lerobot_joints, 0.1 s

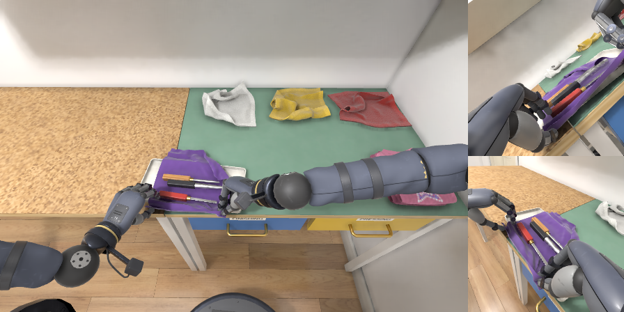R joints 78 30 -113 118 -150 34 -87, 378 57 846, -27 38 -88, 82 57 0, 0, tips 14 40 125, 21 50 125, 4 48 126, -13 47 122, -28 49 109. L joints 52 77 -118 130 -57 -58 121, 387 256 828, 53 -12 -84, -82 18 -55, 24, tips 15 -27 125, 21 -67 125, 4 -67 126, -12 -67 122, -28 -69 109. Torso joints 696. Base. Head 5 52. Camera 125 7 1401, 61 5 -79, 9 -100 0
{"right_j1.pos": 77.9, "right_j2.pos": 30.5, "right_j3.pos": -113.5, "right_j4.pos": 118.0, "right_j5.pos": -150.3, "right_j6.pos": 33.7, "right_j7.pos": -87.4, "right_grip.pos": 0, "right_thumb_x.pos": 13.6, "right_thumb_y.pos": 40.2, "right_thumb_z.pos": 125.0, "right_index_x.pos": 20.8, "right_index_y.pos": 49.7, "right_index_z.pos": 125.4, "right_middle_x.pos": 4.2, "right_middle_y.pos": 48.2, "right_middle_z.pos": 126.0, "right_ring_x.pos": -12.6, "right_ring_y.pos": 47.2, "right_ring_z.pos": 121.6, "right_little_x.pos": -28.0, "right_little_y.pos": 48.9, "right_little_z.pos": 108.8, "left_j1.pos": 51.6, "left_j2.pos": 77.0, "left_j3.pos": -117.6, "left_j4.pos": 130.4, "left_j5.pos": -56.7, "left_j6.pos": -58.1, "left_j7.pos": 121.2, "left_grip.pos": 26, "left_thumb_x.pos": 15.2, "left_thumb_y.pos": -27.1, "left_thumb_z.pos": 124.6, "left_index_x.pos": 21.0, "left_index_y.pos": -66.5, "left_index_z.pos": 125.3, "left_middle_x.pos": 4.4, "left_middle_y.pos": -66.7, "left_middle_z.pos": 125.5, "left_ring_x.pos": -12.3, "left_ring_y.pos": -67.0, "left_ring_z.pos": 121.6, "left_little_x.pos": -27.9, "left_little_y.pos": -68.8, "left_little_z.pos": 109.0, "t1.pos": 696.2, "forward.pos": 0.0, "left.pos": 0.0, "turn_left.pos": 0.0, "pan.pos": 4.9, "tilt.pos": 51.9}

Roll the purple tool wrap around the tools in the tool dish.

{"right_j1.pos": 77.9, "right_j2.pos": 30.5, "right_j3.pos": -113.5, "right_j4.pos": 118.0, "right_j5.pos": -150.3, "right_j6.pos": 33.6, "right_j7.pos": -87.4, "right_grip.pos": 0, "right_thumb_x.pos": 17.3, "right_thumb_y.pos": 63.2, "right_thumb_z.pos": 115.6, "right_index_x.pos": 19.3, "right_index_y.pos": 38.5, "right_index_z.pos": 120.9, "right_middle_x.pos": 4.8, "right_middle_y.pos": 40.7, "right_middle_z.pos": 122.0, "right_ring_x.pos": -12.6, "right_ring_y.pos": 48.0, "right_ring_z.pos": 121.6, "right_little_x.pos": -28.0, "right_little_y.pos": 48.8, "right_little_z.pos": 108.7, "left_j1.pos": 52.0, "left_j2.pos": 77.3, "left_j3.pos": -117.2, "left_j4.pos": 130.0, "left_j5.pos": -56.4, "left_j6.pos": -57.2, "left_j7.pos": 121.4, "left_grip.pos": 25, "left_thumb_x.pos": 15.2, "left_thumb_y.pos": -27.1, "left_thumb_z.pos": 124.6, "left_index_x.pos": 21.0, "left_index_y.pos": -66.0, "left_index_z.pos": 125.8, "left_middle_x.pos": 4.4, "left_middle_y.pos": -66.7, "left_middle_z.pos": 125.5, "left_ring_x.pos": -12.3, "left_ring_y.pos": -66.4, "left_ring_z.pos": 121.5, "left_little_x.pos": -27.8, "left_little_y.pos": -69.0, "left_little_z.pos": 109.0, "t1.pos": 696.2, "forward.pos": 0.0, "left.pos": 0.0, "turn_left.pos": 0.0, "pan.pos": 4.9, "tilt.pos": 51.9}
